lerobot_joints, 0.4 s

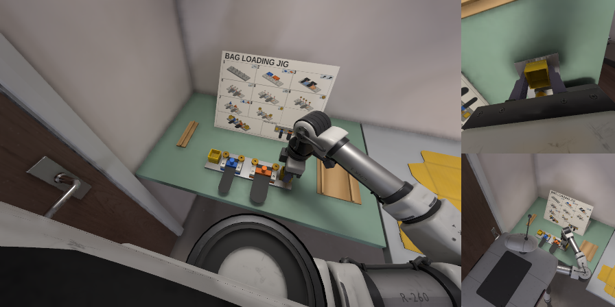R joints 81 88 -87 134 -90 93 -37, 575 -87 855, 0 0 -100, -100 2 0, 39. Torso joints 588. Base. Camera 238 20 1371, 57 16 -80, 27 -96 0
{"j1.pos": 81.2, "j2.pos": 87.7, "j3.pos": -87.5, "j4.pos": 133.5, "j5.pos": -89.7, "j6.pos": 93.5, "j7.pos": -36.6, "grip.pos": 35, "t1.pos": 588.2, "forward.pos": 0.0, "left.pos": 0.0, "turn_left.pos": 0.0}

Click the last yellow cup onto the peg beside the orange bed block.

{"j1.pos": 81.0, "j2.pos": 87.5, "j3.pos": -88.7, "j4.pos": 133.3, "j5.pos": -90.4, "j6.pos": 93.2, "j7.pos": -36.6, "grip.pos": 0, "t1.pos": 586.4, "forward.pos": 0.0, "left.pos": 0.1, "turn_left.pos": 0.0}
